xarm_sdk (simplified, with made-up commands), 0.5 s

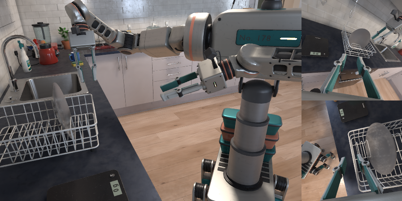R 379 -632 256, 30 27 -92, 66 -75 0, 36. L 427 -279 259, 25 -89 -38, -89 -36 27, 36. Camera 1061 -44 532, -83 -38 -41, -40 91 -4
right.set_servo_cartesian([378.8, -632.3, 256.3, -179.8, -23.7, 40.9])
right.set_gripper_position(213)
left.set_servo_cartesian([427.1, -278.7, 258.7, 144.3, -62.1, -35.3])
left.set_gripper_position(212)

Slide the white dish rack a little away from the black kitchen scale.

right.set_servo_cartesian([374.9, -635.9, 269.3, -179.6, -23.4, 40.9])
left.set_servo_cartesian([427.1, -278.8, 258.6, 144.3, -62.0, -35.3])
